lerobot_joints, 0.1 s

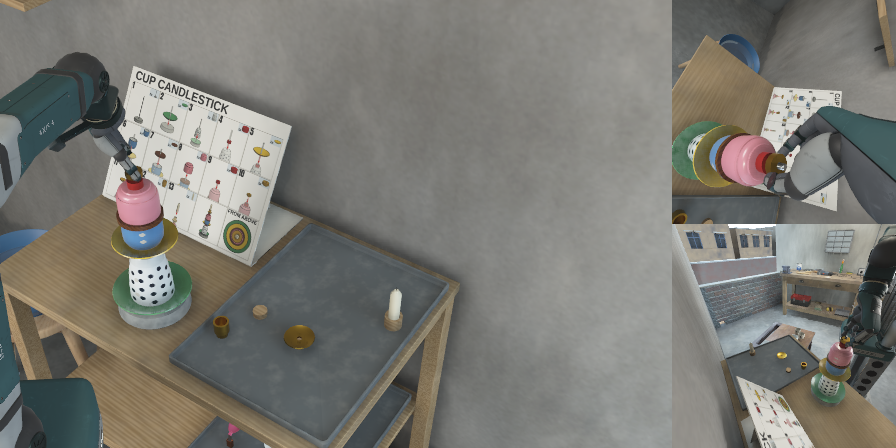R joints -76 1 98 51 -45, 194 469 322, 42 -8 -91, -35 91 -24, 13, tips 15 27 124, 15 67 125, 6 44 71. Torso joints 501. Base. Camera 422 -650 1121, 8 76 -64, 100 -9 3
{"j1.pos": -75.6, "j2.pos": 1.2, "j3.pos": 98.1, "j4.pos": 50.7, "j5.pos": -44.6, "grip.pos": 14, "thumb_x.pos": 15.0, "thumb_y.pos": 26.8, "thumb_z.pos": 124.0, "index_x.pos": 15.1, "index_y.pos": 66.6, "index_z.pos": 125.2, "middle_x.pos": 6.0, "middle_y.pos": 43.7, "middle_z.pos": 70.9, "t1.pos": 501.1, "forward.pos": 0.0, "left.pos": 0.0, "turn_left.pos": 0.0}

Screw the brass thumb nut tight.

{"j1.pos": -73.5, "j2.pos": 5.1, "j3.pos": 92.4, "j4.pos": 57.9, "j5.pos": -18.7, "grip.pos": 0, "thumb_x.pos": 16.5, "thumb_y.pos": 38.9, "thumb_z.pos": 121.1, "index_x.pos": 16.2, "index_y.pos": 55.7, "index_z.pos": 122.3, "middle_x.pos": 6.0, "middle_y.pos": 43.7, "middle_z.pos": 67.9, "t1.pos": 501.1, "forward.pos": 0.1, "left.pos": 0.0, "turn_left.pos": 0.0}
